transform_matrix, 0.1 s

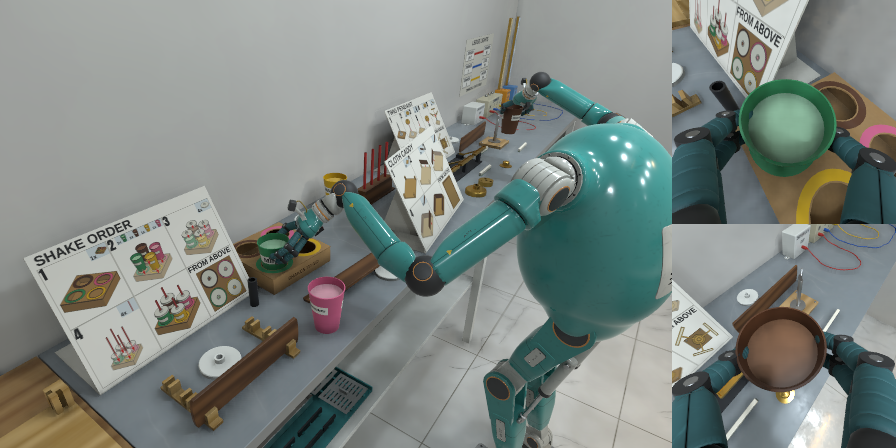R 595 -603 233, 61 -44 -66, -58 -81 1, 71, tips 0 -47 146, 12 42 147, -12 41 147. L 490 661 94, 36 70 -61, 89 -45 1, 70, tips 0 47 145, 12 -41 146, -12 -39 146. Base. Camera -397 1184 722, 68 -56 -48, -64 -77 0
right matrix: 0.538 -0.583 0.609 0.595 -0.377 -0.813 -0.445 -0.603 0.754 0.010 -0.657 0.233; gripper: 0.071; thumb: 0.000 -0.047 0.146; index: 0.012 0.042 0.147; middle: -0.012 0.041 0.147
left matrix: 0.273 0.890 0.364 0.490 0.548 -0.455 0.702 0.661 0.791 0.008 -0.612 0.094; gripper: 0.070; thumb: 0.000 0.047 0.145; index: 0.012 -0.041 0.146; middle: -0.012 -0.039 0.146
base: 0.000 0.000 0.000

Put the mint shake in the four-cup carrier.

right matrix: 0.537 -0.583 0.610 0.595 -0.377 -0.813 -0.445 -0.603 0.755 0.009 -0.656 0.234; gripper: 0.057; thumb: 0.000 -0.026 0.144; index: 0.012 0.024 0.145; middle: -0.012 0.024 0.145
left matrix: 0.268 0.891 0.368 0.489 0.552 -0.455 0.699 0.661 0.789 0.016 -0.614 0.092; gripper: 0.055; thumb: 0.000 0.021 0.141; index: 0.012 -0.020 0.143; middle: -0.012 -0.020 0.143
